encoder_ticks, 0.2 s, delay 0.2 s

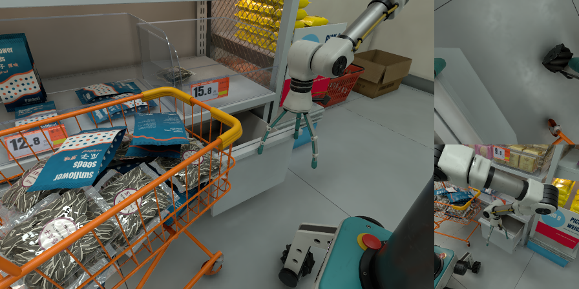R joints 53 72 -94 124 39 -57 -30, 356 -319 346, -7 2 -100, -15 99 3, 175, tips 0 -95 200, 83 48 199, -81 48 200. Torso joints 107. Base. Camera 175 374 835, 45 -68 -58, -82 -58 5
2652,2869,973,3460,2487,1403,1705,175,0,-95,200,83,48,199,-81,48,200,107,0,0,2048

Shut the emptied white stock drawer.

2619,2828,1015,3343,2251,1450,1800,175,0,-100,198,83,48,199,-89,45,198,107,0,0,2048
